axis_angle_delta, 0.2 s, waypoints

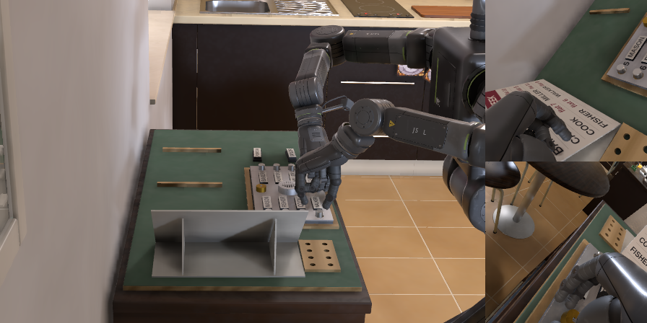R 350 -19 47, 0 0 -100, -18 98 0, 20, tips 16 29 124, 24 65 125, 6 65 125, -10 40 66, -22 39 59. L 402 300 146, 0 0 -100, -91 42 0, 17, tips 15 -24 125, 16 -69 126, 6 -43 74, -10 -40 66, -22 -39 59. Base. Camera 607 1761 804, -4 -93 -37, -100 3 3

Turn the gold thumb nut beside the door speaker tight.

right position: 2.1 -0.6 0.0; rotation: -0.43 0.83 -0.35 0.2; gripper: 2.1; thumb: -0.1 0.0 0.0; index: 0.0 0.0 0.0; middle: 0.0 0.0 0.0; ring: 0.0 0.0 -0.1; little: 0.0 0.0 0.0
left position: 0.0 0.0 0.0; gripper: 1.7; thumb: 0.0 0.0 0.0; index: 0.0 0.0 0.0; middle: 0.0 0.0 0.0; ring: 0.0 0.0 0.0; little: 0.0 0.0 0.0
base: 0.0 0.0 0.0
